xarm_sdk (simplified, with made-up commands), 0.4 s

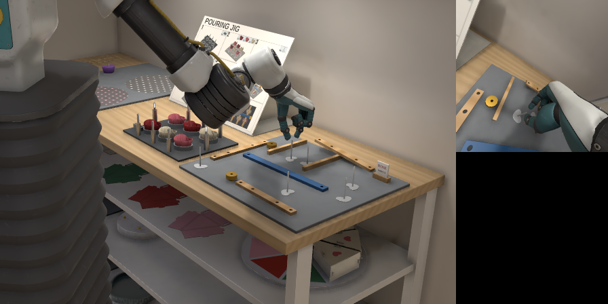R 392 -553 879, 0 0 -100, 59 -81 0, 4, tips 15 33 124, 16 61 125, 6 44 74, -10 40 65, -21 39 59. Base. Camera -1126 -577 1447, 92 11 -38, 13 -99 1
arm.set_servo_cartesian([392.1, -553.4, 878.6, -179.8, 0.0, 36.0])
arm.set_gripper_position(36)
arm.move_thumb(14.8, 33.3, 124.0)
arm.move_index(15.6, 60.7, 124.7)
arm.move_middle(6.4, 44.0, 73.9)
arm.move_ring(-9.6, 40.1, 65.5)
arm.move_little(-21.0, 39.3, 59.0)
base.move(0.0, 0.0, 0.0)

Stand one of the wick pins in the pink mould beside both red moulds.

arm.set_servo_cartesian([393.6, -555.2, 878.3, -179.7, 0.0, 33.7])
arm.set_gripper_position(12)
arm.move_thumb(14.9, 34.1, 124.1)
arm.move_index(15.4, 59.3, 125.0)
arm.move_middle(6.4, 43.7, 72.8)
arm.move_ring(-9.6, 40.1, 64.1)
arm.move_little(-21.0, 39.2, 58.2)
base.move(0.1, -0.1, 0.0)
